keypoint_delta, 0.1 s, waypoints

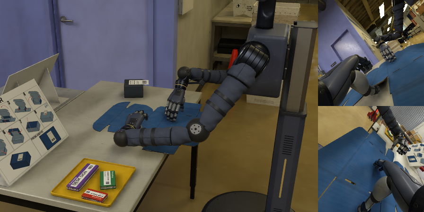R 100 803 1775, -6 100 0, -35 -2 -94, 96, tips 17 -22 118, 21 119 116, 6 114 120, -13 115 117, -28 112 97. L -67 764 1571, 22 64 73, -19 77 -61, 61, tips 15 -9 124, 21 -84 125, 4 -85 125, -13 -85 122, -27 -88 109. Base. Camera 1572, 0 39 92, 100 -1 0

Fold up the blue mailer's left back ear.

R499510502502498497503501506t499523506i499487506m498495501r500500500l500500500 L497501501500497501498504497t501499500i500500500m500500500r500499500l500500500 B500500500
